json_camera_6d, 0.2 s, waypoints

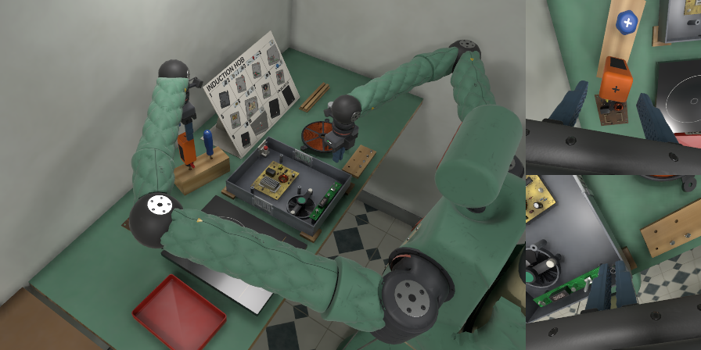R 249 -59 1607, 0 66 75, 76 -49 44, 8. L -248 -141 1508, 0 66 75, 62 59 -52, 64. Base. Camera 1289, 0 -66 -75
{"right": {"position": [0.249, -0.059, 1.607], "rotation": [-0.655, -0.567, 0.499, 0.755, -0.489, 0.436], "gripper": 0.008}, "left": {"position": [-0.248, -0.141, 1.508], "rotation": [0.788, -0.460, 0.409, 0.615, 0.589, -0.524], "gripper": 0.064}, "base": [0.000, 0.000, 0.000]}

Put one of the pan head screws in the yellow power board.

{"right": {"position": [0.186, -0.047, 1.583], "rotation": [-0.656, -0.567, 0.498, 0.755, -0.487, 0.439], "gripper": 0.000}, "left": {"position": [-0.248, -0.141, 1.507], "rotation": [0.788, -0.460, 0.409, 0.615, 0.589, -0.523], "gripper": 0.064}, "base": [0.000, 0.000, 0.000]}
